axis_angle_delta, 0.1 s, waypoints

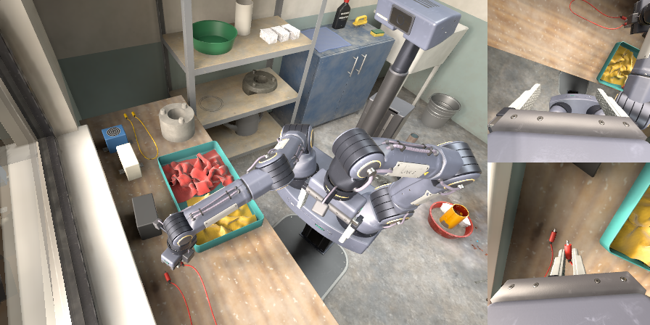R 657 -172 85, 4 -7 -100, -97 -23 -2, 13. L 431 113 453, 0 0 -100, 0 -100 0, 110. Base. Camera 849 210 1042, -51 -43 -75, -71 70 8

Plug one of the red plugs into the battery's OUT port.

right position: -1.5 0.0 2.7; rotation: -0.03 0.07 1.00 16.4; gripper: 0.0
left position: 0.1 0.0 0.0; rotation: 0.18 -0.98 -0.12 0.1
base: 0.1 0.0 0.0
